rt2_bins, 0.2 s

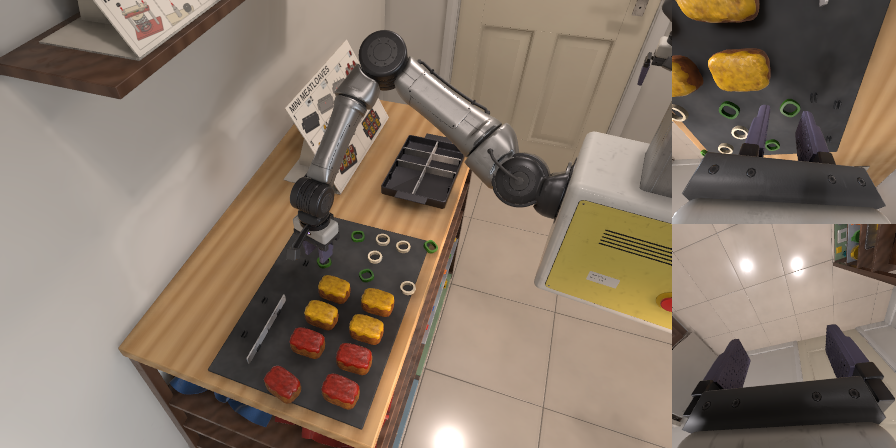R 598 5 300, 0 0 -100, 0 100 0, 94. L -130 621 101, 1 0 -100, 17 99 0, 34. Base. Camera -783 178 992, 60 36 -72, 47 -88 -5

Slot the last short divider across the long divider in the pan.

0 128 128 128 128 128 128 0 92 132 128 128 128 152 162 128 128 128
